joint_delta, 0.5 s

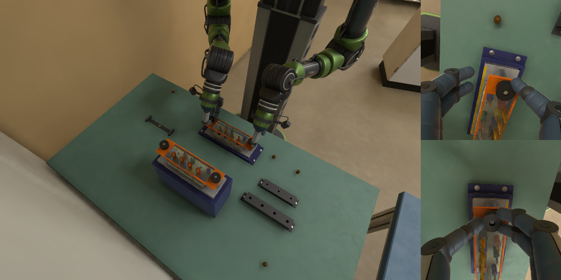R joints -33 -10 119 -16 -74 -155, 400 -43 88, -3 -1 -100, -99 -13 3, 16, tips 0 -17 144, 12 16 146, -12 16 146. L joints -21 -21 127 -19 -70 -151, 377 146 84, 1 1 -100, 99 12 1, 49, tips 0 36 146, 12 -30 147, -12 -30 147. Torso joints 731. Base. Camera 825 255 763, -43 -31 -85, -56 83 -2

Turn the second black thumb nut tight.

R498501497500503504485t500521491i500482493m500480491 L441535474473472550492t500491499i500500500m500500500 B500500500
